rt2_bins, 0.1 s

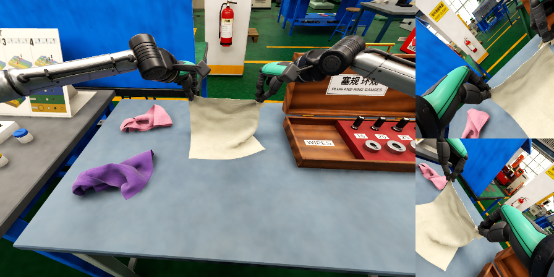R 630 -116 153, 21 15 -97, 79 55 26, 0, tips 16 43 124, 24 49 125, 7 45 124, -10 43 56, -22 41 51. L 636 92 153, 25 -7 -96, -93 24 -26, 0, tips 15 -38 126, 23 -49 125, 5 -44 123, -10 -43 56, -22 -42 51. Base. Head 4 36. Camera 149 6 443, 72 6 -70, 7 -100 -1

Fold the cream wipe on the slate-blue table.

0 134 128 127 128 128 128 255 128 128 128 128 128 128 128 128 128 128 128 128 128 128 128 135 128 128 128 128 128 255 128 128 128 128 128 128 128 128 128 128 128 128 128 128 128 128 128 128 128 128
